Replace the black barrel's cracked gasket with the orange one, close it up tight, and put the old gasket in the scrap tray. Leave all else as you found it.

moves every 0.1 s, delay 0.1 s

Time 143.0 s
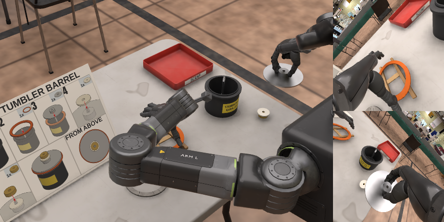C542 R596723554500600501422499563026t514524625i524565625m506565626r490543556l478542551e694683546 L500756517499600501553501416096t515537606i521370607m504370608r487369605l470377586e480691425

Rt503518495
hold
hold
hold
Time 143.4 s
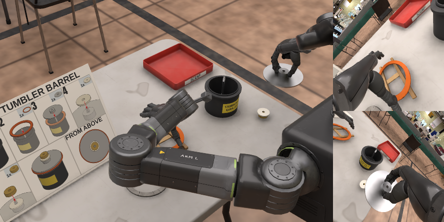C542 R596723554500600500422499563026t515524624i524565625m506565626r490543556l478542551e694683546 L500756517499600501554502416096t515537606i521370607m504370608r487369605l470377586e480691425

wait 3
L499504498
L499510499
L499516499
L500516499
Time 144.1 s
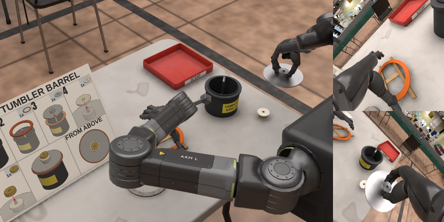C542 R596723554500600501422499563026t515524624i524565625m506565626r490543556l478542551e694683546 L499760517499600501554501416096t515537606i521370607m504370608r487369605l470377586e480694425

L500513499501500500500
L500508499
L500504499
hold
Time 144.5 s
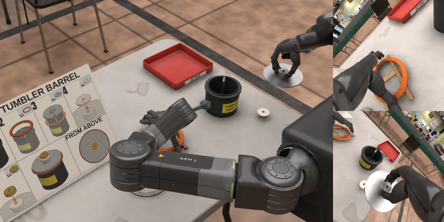C542 R596723554500600501422500563026t515524624i524565625m506565626r490543556l478542551e694683546 L499764517499600502554502416096t515537606i521370607m504370608r487369605l470377586e480696425

hold
Lt500497503i500503503m500503503r500504503l501504504
Lt500491507i500508507m500508507r500509508l502508509
Lt500488510i500511510m500511510r500513510l502512511
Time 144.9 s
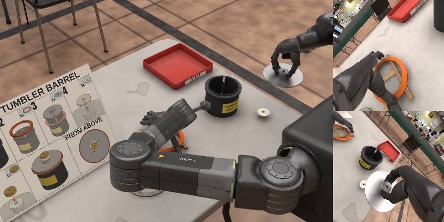C542 R596723554500600501422499563026t515524624i524565625m506565626r490543556l478542551e694683546 L499764517499600502554502416096t515534609i521373610m504373611r487373608l471382592e480696425

Lt500490508i500512509m500512509r500513509l501512509
Lt500501500i500506504m500502501r500508505l500506505
Lt500501498i500501499m500500498r500501500l500495496
Lt500496501i500500499
